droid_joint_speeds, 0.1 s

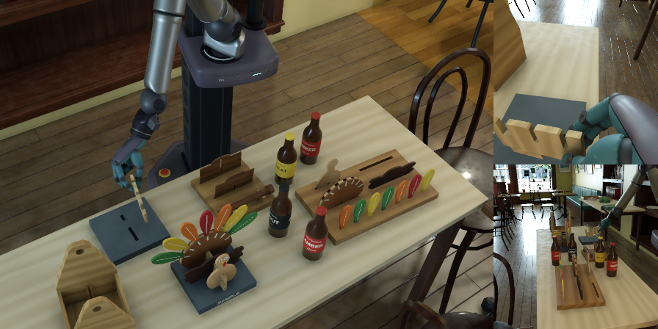R joints 54 38 11 110 31 -14 16, 469 -382 104, 52 9 -85, 6 -100 -7, 3, tips 15 38 124, 24 56 125, 5 56 125, -10 43 56, -22 42 51. Torso joints 622. Base. Camera 1608 -523 1401, -63 26 -73, 33 94 5

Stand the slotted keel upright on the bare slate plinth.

[0.68, 0.70, 0.63, -0.41, -0.95, -0.08, 0.12, 1.00, 0.000, 0.000, 0.000, 0.000, 0.000, 0.000, 0.000, 0.000, 0.000, 0.000, 0.000, 0.000, 0.000, 0.000, 0.000, 0.000, 0.000, 0.000, 0.00]
